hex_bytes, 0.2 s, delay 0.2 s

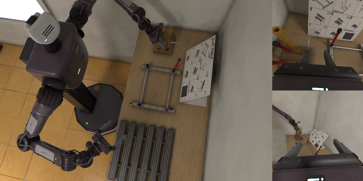R -172 1117 166, 72 7 69, 68 -30 -67, 110. L 106 1355 806, 62 75 -22, -21 -11 -97, 44. Base. Camera 1541, -6 95 32, 100 6 0

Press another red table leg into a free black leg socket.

8008008008008008000006FC60D71985185782F999800800800
